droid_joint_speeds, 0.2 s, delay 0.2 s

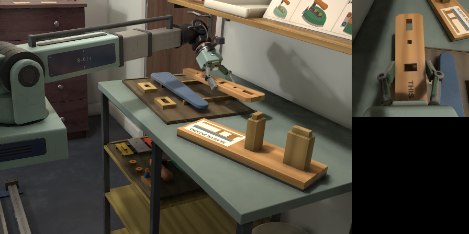R joints -16 92 99 120 -49 -98 -85, 723 20 76, 9 -75 -65, -99 -12 -1, 67. Torso joints 510. Base. Camera -73 -1108 506, 44 81 -38, 89 -46 5

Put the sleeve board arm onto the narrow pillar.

[0.32, 0.12, -0.067, -0.068, 0.00, 0.28, -0.37, 0.40, 0.000, 0.000, 0.000, 0.00]
